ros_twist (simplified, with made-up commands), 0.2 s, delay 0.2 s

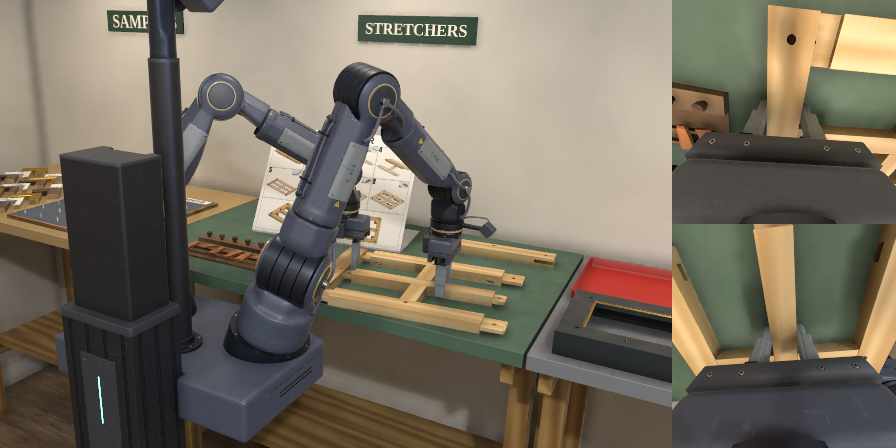R 368 -382 16, -1 0 -100, -99 -13 1, 33. L 383 -133 15, 0 0 -100, 12 -99 0, 45. Base. Camera -885 -812 560, 84 46 -30, 49 -87 2

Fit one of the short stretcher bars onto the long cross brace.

right_twist: {linear: {x: 0.000, y: 0.000, z: 0.000}, angular: {x: 0.00, y: 0.00, z: 0.00}}
right_gripper: {position: 0.024}
left_twist: {linear: {x: 0.005, y: -0.029, z: 0.000}, angular: {x: 0.00, y: 0.00, z: 0.00}}
left_gripper: {position: 0.035}
cmd_vel: {linear: {x: 0.000, y: 0.000}, angular: {z: 0.00}}
